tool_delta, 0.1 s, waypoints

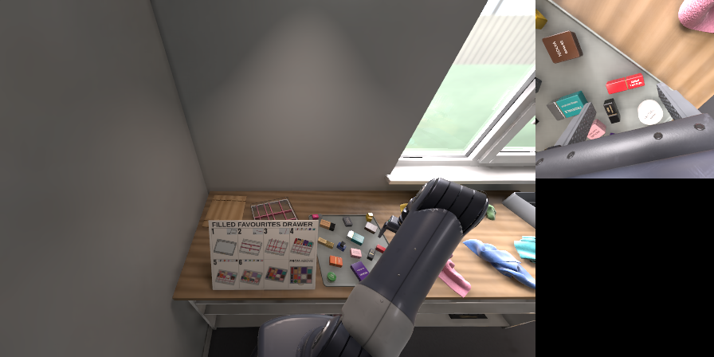R 558 724 431, 1 100 1, 79 0 -61, 92. Base. Camera 825, 0 64 77, 100 0 0

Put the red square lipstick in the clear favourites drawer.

R500500510500500501500 B500500500
